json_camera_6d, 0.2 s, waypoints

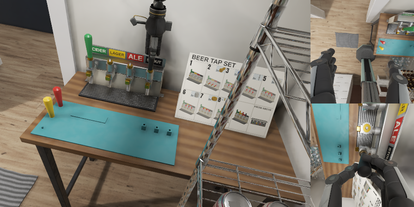R -11 -204 836, -12 75 65, -1 -65 76, 23, tips 0 -16 143, 23 9 142, 0 25 147, -23 7 141. L -583 -461 606, -12 74 66, 98 21 -5, 126, tips 0 76 145, 23 -74 147, 0 -74 147, -23 -74 147. Base. Camera 671, 12 -74 -66
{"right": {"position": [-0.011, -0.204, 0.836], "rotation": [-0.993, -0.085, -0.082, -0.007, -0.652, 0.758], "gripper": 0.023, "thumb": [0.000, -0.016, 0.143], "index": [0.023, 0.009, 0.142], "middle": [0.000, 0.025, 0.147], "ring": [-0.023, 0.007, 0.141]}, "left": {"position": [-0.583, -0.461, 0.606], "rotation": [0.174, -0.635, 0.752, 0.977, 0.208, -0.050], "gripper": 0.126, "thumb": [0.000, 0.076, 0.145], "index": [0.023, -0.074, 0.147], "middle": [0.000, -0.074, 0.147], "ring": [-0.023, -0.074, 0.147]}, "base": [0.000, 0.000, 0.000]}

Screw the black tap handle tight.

{"right": {"position": [-0.011, -0.206, 0.836], "rotation": [-0.982, -0.183, 0.039, 0.149, -0.633, 0.759], "gripper": 0.008, "thumb": [0.000, 0.011, 0.129], "index": [0.023, 0.002, 0.141], "middle": [0.000, -0.003, 0.138], "ring": [-0.023, 0.001, 0.140]}, "left": {"position": [-0.583, -0.461, 0.607], "rotation": [0.173, -0.634, 0.753, 0.977, 0.207, -0.051], "gripper": 0.126, "thumb": [0.000, 0.076, 0.145], "index": [0.023, -0.074, 0.147], "middle": [0.000, -0.074, 0.147], "ring": [-0.023, -0.074, 0.147]}, "base": [0.000, 0.000, 0.000]}
